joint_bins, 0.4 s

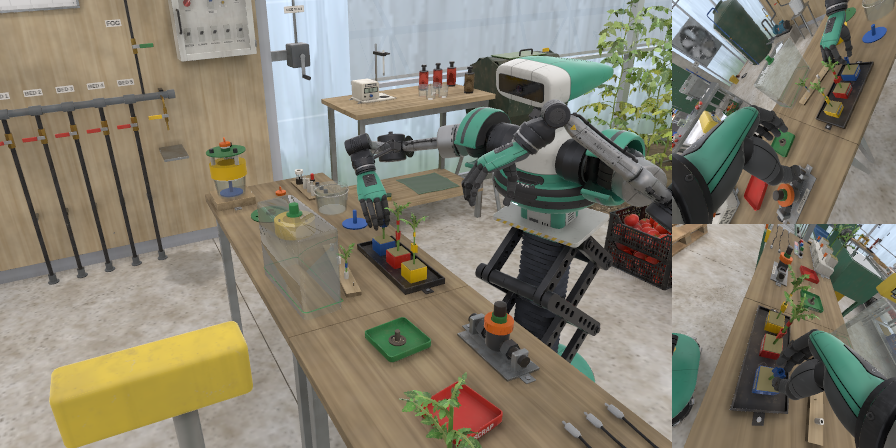R joints 67 66 -43 106 104 -79 -19, 476 -222 109, -16 7 -99, 53 85 -2, 17, tips 15 30 125, 22 63 126, 4 60 124, -12 84 122, -27 86 109. L joints 99 52 -52 106 94 -87 4, 496 141 279, 7 -1 -100, -64 76 -5, 58, tips 15 -10 124, 21 -83 126, 4 -83 126, -12 -84 122, -28 -85 109. Torso joints 200. Base. Camera 1436 803 743, -56 -72 -42, -78 63 -5

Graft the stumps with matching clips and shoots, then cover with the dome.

121 149 134 162 105 158 143 55 128 129 127 128 128 128 128 129 128 128 123 128 128 125 128 128 128 128 128 128 128 128 153 128 128 128 128 128 128 128 128 128 128 128 128 128 128 128 128 128 128 128
